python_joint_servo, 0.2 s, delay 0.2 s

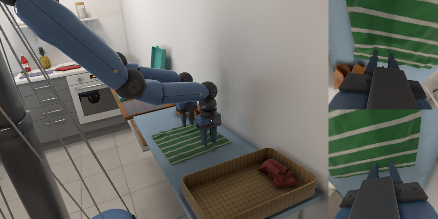R joints -9 31 47 0 -78 -85, 593 -137 32, 0 0 -100, 100 6 0, 32. L joints -17 34 42 0 -76 -69, 585 56 31, 0 0 -100, -100 -6 0, 32. Torso joints 807. Base. Camera 198 -833 540, 27 88 -40, 94 -34 -11
right.servo_j([-0.152, 0.536, 0.822, 0.001, -1.363, -1.475])
right.gripper.move(0.032)
left.servo_j([-0.305, 0.591, 0.724, 0.002, -1.319, -1.208])
left.gripper.move(0.032)
torso.move(0.807)
base.move(0.000, 0.000, 0.000)

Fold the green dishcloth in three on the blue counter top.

right.servo_j([-0.157, 0.607, 0.614, 0.001, -1.227, -1.483])
right.gripper.move(0.019)
left.servo_j([-0.308, 0.666, 0.502, 0.003, -1.175, -1.202])
left.gripper.move(0.020)
